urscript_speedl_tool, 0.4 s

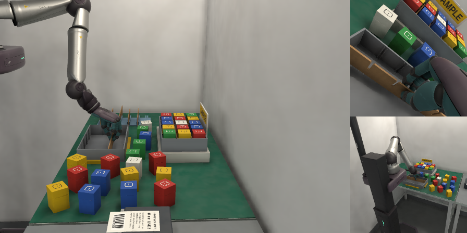R -241 474 1233, 7 100 0, 99 -6 14, 0, tips 15 41 124, 25 54 125, 5 53 126, -10 43 56, -22 42 51. Base. Camera 520, 1 29 96, 100 -3 0

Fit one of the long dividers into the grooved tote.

speedl(in_tool([0.000, 0.000, 0.007, 0.00, 0.00, 0.00]), a=5)
rq_move(244)
set_thumb([-0.007, -0.075, 0.030])
set_index([0.011, 0.044, 0.015])
set_middle([0.002, 0.045, 0.020])
set_ring([0.000, 0.000, 0.000])
set_little([0.000, 0.000, 0.000])
set_base([0.000, 0.000, 0.000])
